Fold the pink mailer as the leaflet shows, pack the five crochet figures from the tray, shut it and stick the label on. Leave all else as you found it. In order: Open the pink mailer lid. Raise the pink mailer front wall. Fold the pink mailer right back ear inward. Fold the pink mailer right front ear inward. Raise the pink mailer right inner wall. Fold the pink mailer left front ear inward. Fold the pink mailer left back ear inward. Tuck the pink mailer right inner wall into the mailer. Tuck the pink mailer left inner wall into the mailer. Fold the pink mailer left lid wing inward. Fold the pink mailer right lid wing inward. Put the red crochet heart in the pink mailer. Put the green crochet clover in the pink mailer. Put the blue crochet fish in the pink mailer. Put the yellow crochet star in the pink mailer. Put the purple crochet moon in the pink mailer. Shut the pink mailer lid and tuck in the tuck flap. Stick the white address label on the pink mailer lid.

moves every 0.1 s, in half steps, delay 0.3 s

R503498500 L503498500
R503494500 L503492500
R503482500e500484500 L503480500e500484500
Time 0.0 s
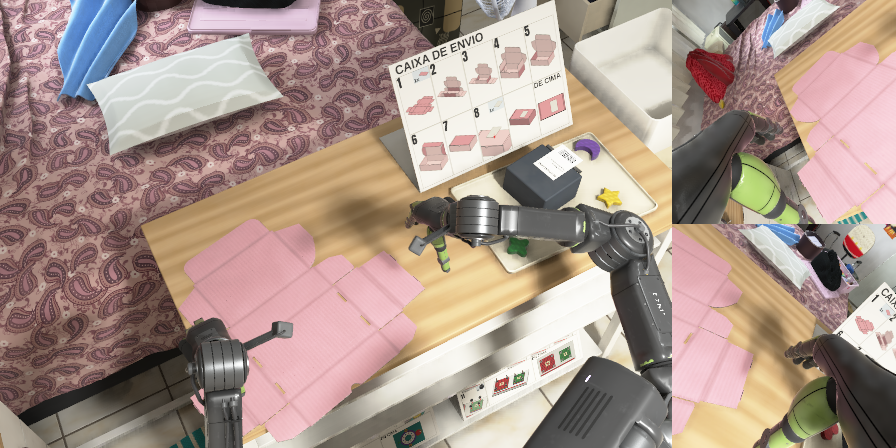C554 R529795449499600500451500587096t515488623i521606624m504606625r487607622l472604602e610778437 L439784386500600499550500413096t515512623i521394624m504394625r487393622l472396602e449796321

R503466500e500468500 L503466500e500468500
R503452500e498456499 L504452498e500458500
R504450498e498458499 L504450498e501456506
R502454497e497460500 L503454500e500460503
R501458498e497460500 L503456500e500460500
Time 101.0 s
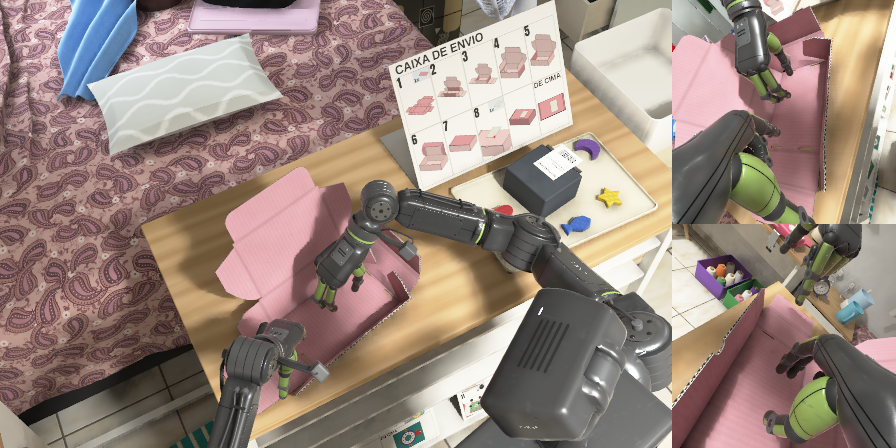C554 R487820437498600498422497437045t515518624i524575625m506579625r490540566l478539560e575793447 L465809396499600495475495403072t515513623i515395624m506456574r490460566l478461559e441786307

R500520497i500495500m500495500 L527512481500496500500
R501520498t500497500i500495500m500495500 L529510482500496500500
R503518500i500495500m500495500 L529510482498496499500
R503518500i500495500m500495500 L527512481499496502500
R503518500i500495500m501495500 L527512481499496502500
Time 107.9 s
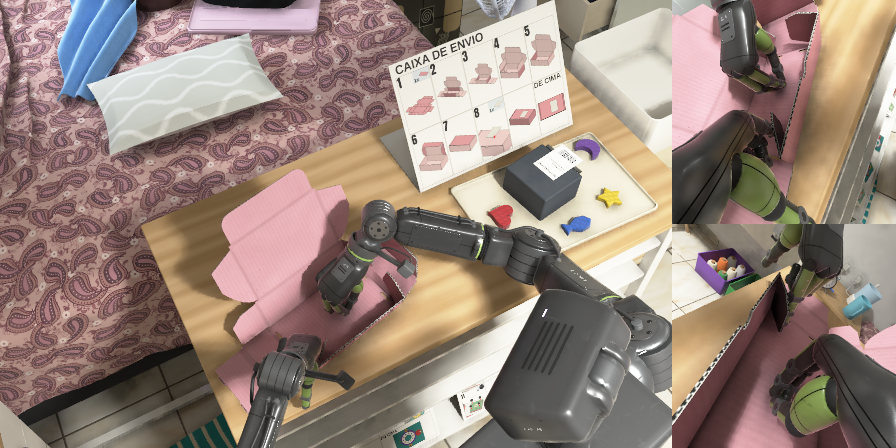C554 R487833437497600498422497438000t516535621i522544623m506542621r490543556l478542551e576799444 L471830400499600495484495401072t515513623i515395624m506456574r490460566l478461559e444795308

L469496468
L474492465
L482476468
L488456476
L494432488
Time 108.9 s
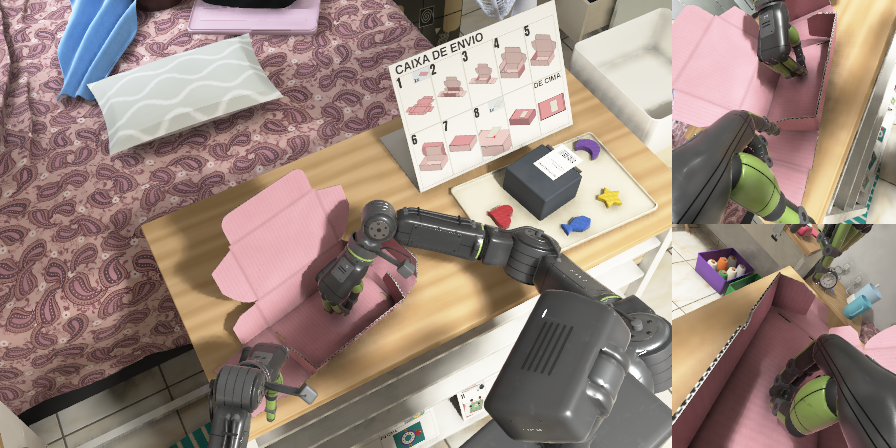C554 R487833437498600498422497438000t516535621i522544623m506542621r490543556l478542551e576799444 L457816389499600495484495401073t515513623i516394623m506456574r490460566l478461559e442786297

hold
L499500502
L500500503
hold
L500500503
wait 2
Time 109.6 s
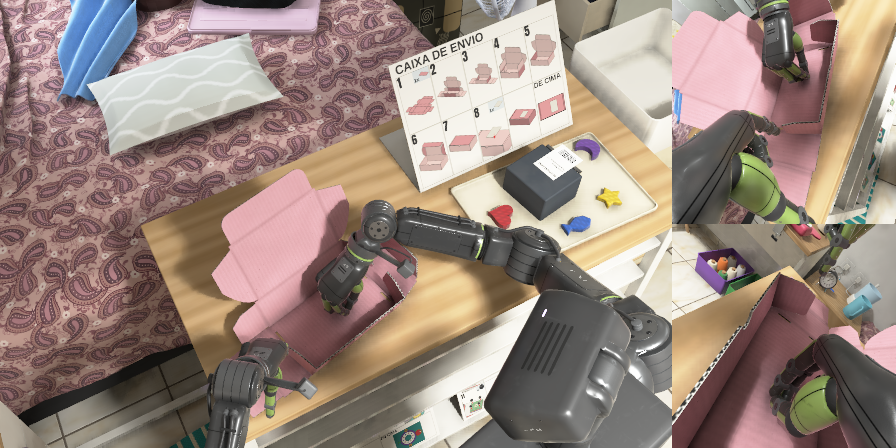C554 R487833437498600498422497438000t516535621i522544623m506542621r490543556l478542551e576799444 L458812389499600495484495401073t515513623i516394623m506456574r490460566l478461559e441785298

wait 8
L492502501
L460500497500492500500
L424500494500486500500
L410504506501486498500
L412510523501490498500e498500516
L420516542500494500500e495504542
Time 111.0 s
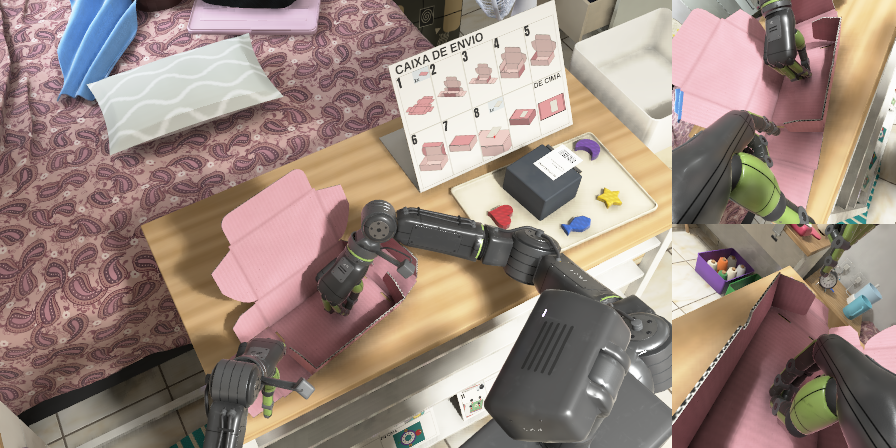C554 R487833437497600498422497438000t516535621i522544623m506542621r490543556l478542551e576799444 L455812389499600495486495401073t515513623i516394623m506456574r490460566l478461559e441785297

L429524556e496510560
L439532566e501514571
L448540571e504512574
L466546570e509516570
L488550564
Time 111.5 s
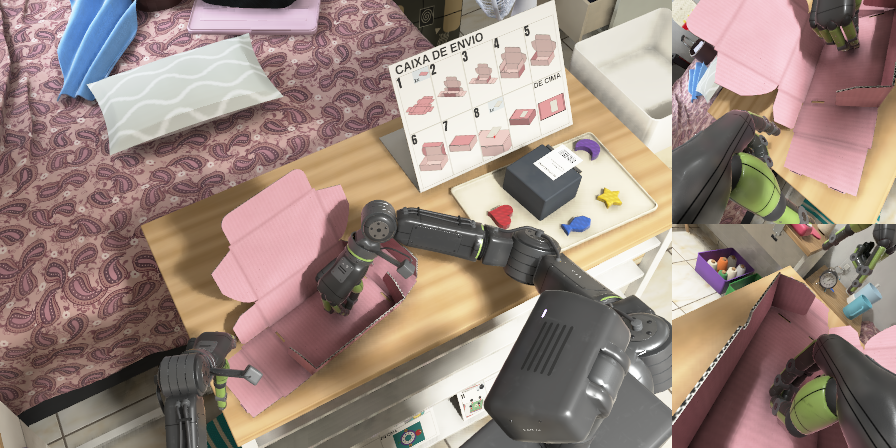C554 R487833437498600498422497438000t516535621i522544623m506542621r490543556l478542551e576799444 L432816396501600495494495400073t515513623i516394623m506456574r490460566l478461559e441786304

L525550552
L557544534
L556514503
L541486476
L536476462i500502501
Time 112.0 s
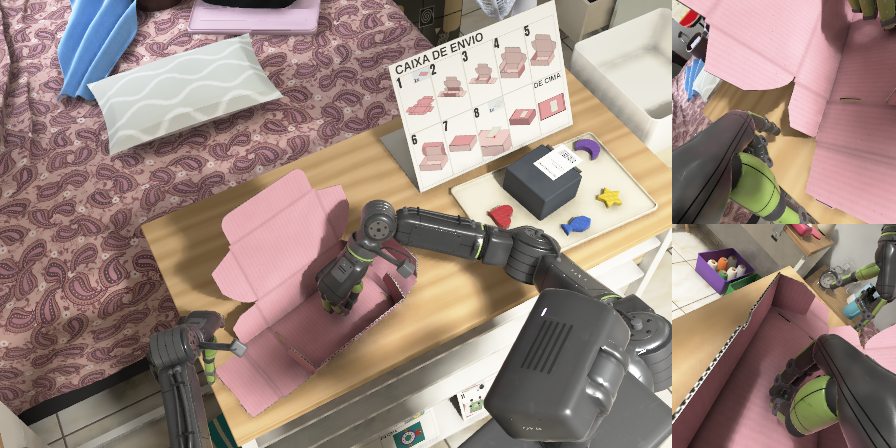C554 R487833437498600498422497438000t516535621i522544623m506542621r490543556l478542551e576799444 L427828412501600494494494400073t515513623i516394623m506456574r490460566l478461559e443790321

L542480465i500503501
L548486474i501502501
L552492482
L553498493
L554504506i501500500
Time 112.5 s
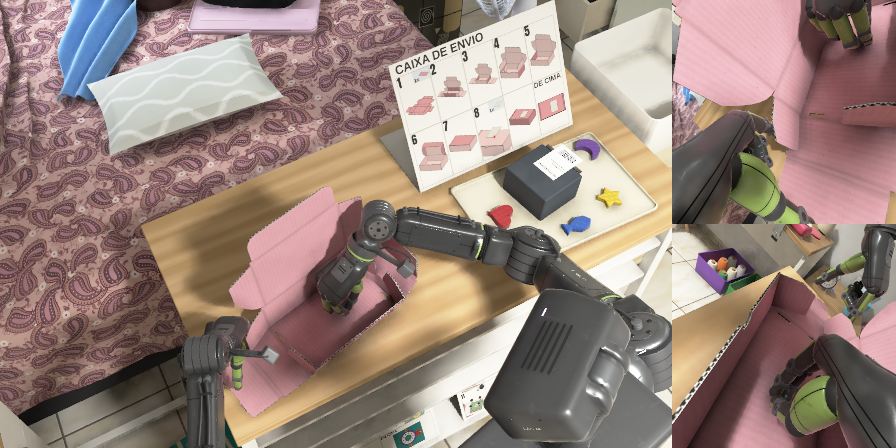C554 R487833437498600498422497438000t516535621i522544623m506542621r490543556l478542551e576799444 L439827408500600495494495400072t515513623i515395624m506456574r490460566l478461559e443792313

L550510521
L543512533
L533510543
L521510549i501500500
L509510545i501501500
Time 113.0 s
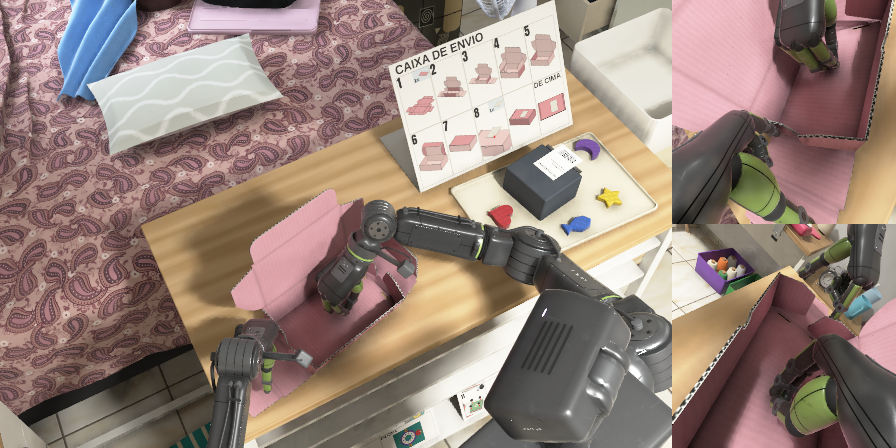C554 R487833437498600498422497438000t516535621i522544623m506542621r490543556l478542551e576799444 L453826407500600495494495400071t515513623i515396624m506456574r490460566l478461559e443793313

L502510537i500502500
L499506522i500501500
L498502506i500501500
L495494484i500501501
L491490465i500502501e487488467
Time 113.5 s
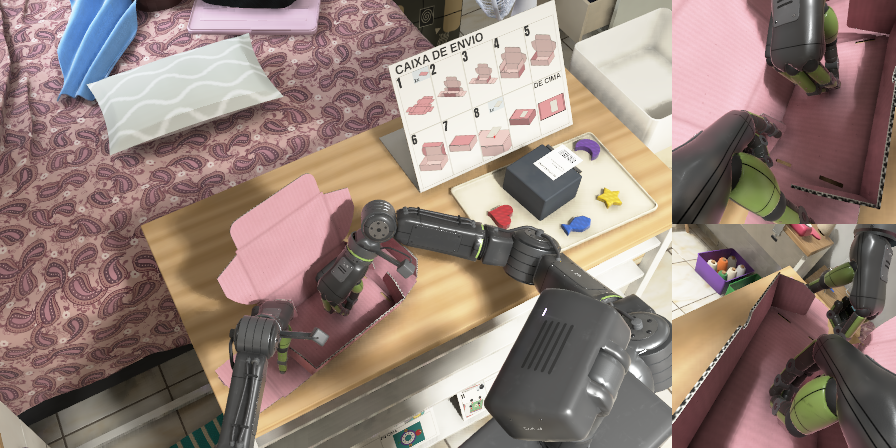C554 R487833437498600498422497438000t516535621i522544623m506542621r490543556l478542551e576799444 L459829417500600495494495400070t515513623i516398624m506456574r490460566l478461559e446796324

L487488457i500503501
L485488458
L477490464i499496499
L468494470i499493498
L461496478i500493498
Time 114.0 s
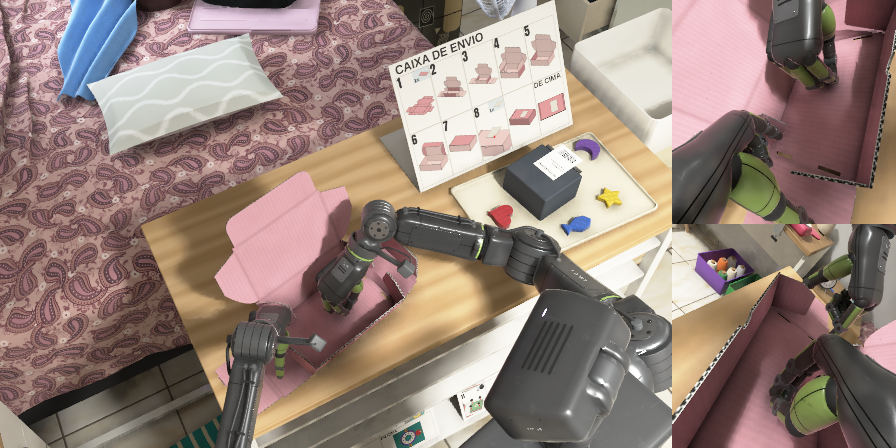C554 R487833437497600498422497438000t516535621i522544623m506542621r490543556l478542551e576799444 L457828414500600495494495400069t515513623i516401625m506456574r490460566l478461559e444794319

L459496481i500496499
L461480488
L468458496
L483434499
L494424501
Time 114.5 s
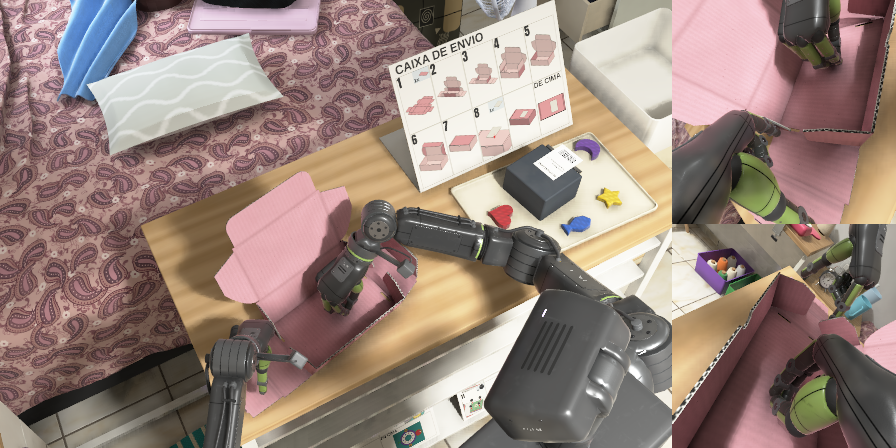C554 R487833437497600498422497438000t516535621i522544623m506542621r490543556l478542551e576799444 L449826405500600495494495400072t515513623i515395624m506456574r490460566l478461559e443792311

L499448502
L500482500
hold
hold
L495506496503488490500
